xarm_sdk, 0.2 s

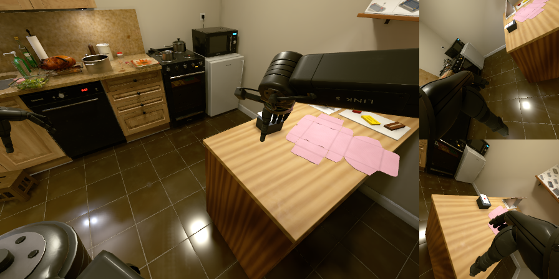R 546 75 1200, 0 0 -100, 100 0 0, 81, tips 13 -10 103, 18 89 104, 3 90 105, -11 90 102, -24 88 86. L 215 645 1186, 0 0 -100, -100 0 0, 81, tips 13 10 103, 18 -89 104, 3 -89 105, -11 -90 102, -24 -88 86. Base. Head 28 41. Camera 126 42 1490, 67 35 -65, 46 -89 0
right.set_servo_cartesian([545.7, 74.9, 1200.4, -179.9, 0.1, 90.0])
right.set_gripper_position(850)
right.move_thumb(12.5, -10.3, 103.3)
right.move_index(17.8, 89.0, 104.3)
right.move_middle(3.3, 89.6, 105.3)
right.move_ring(-10.6, 89.9, 102.2)
right.move_little(-23.7, 87.8, 85.8)
left.set_servo_cartesian([215.3, 645.3, 1185.9, 179.9, -0.1, -90.0])
left.set_gripper_position(850)
left.move_thumb(12.6, 10.3, 103.3)
left.move_index(17.7, -89.0, 104.3)
left.move_middle(3.3, -89.5, 105.3)
left.move_ring(-10.6, -90.1, 102.1)
left.move_little(-23.7, -87.9, 85.8)
base.move(0.0, 0.0, 0.0)
head.move(27.5, 40.5)

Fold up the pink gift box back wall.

right.set_servo_cartesian([546.3, 74.5, 1200.2, -179.9, 0.2, 90.0])
left.set_servo_cartesian([215.8, 645.0, 1186.1, 179.9, -0.1, -90.0])
base.move(0.6, -45.1, 3.0)
